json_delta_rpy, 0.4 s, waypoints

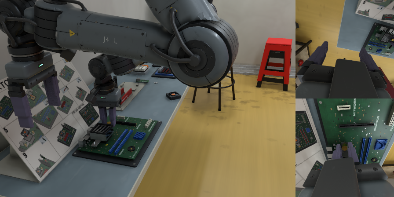R 209 -81 52, 0 0 -100, -100 -9 0, 21. L 212 243 265, 0 0 -100, 0 -100 0, 94. Base. Camera -187 721 550, 27 -86 -42, -96 -27 -5

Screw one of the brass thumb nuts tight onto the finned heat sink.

{"right": {"position": {"x": 0.3, "y": -1.6, "z": 0.0}, "rotation": {"roll": -0.1, "pitch": 0.0, "yaw": 51.1}}, "left": {"position": {"x": 0.0, "y": -0.8, "z": -0.2}}}
